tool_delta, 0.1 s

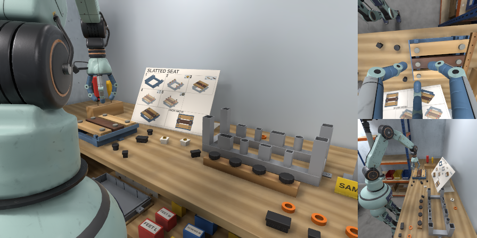R -295 172 820, 0 100 0, -29 0 96, 51, tips 0 -33 146, 29 17 147, -29 17 147. Base. Camera 354, 0 30 95, 100 2 0

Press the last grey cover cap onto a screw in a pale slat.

R498501494500500500499t500501500i500500500m500500500 B500500500
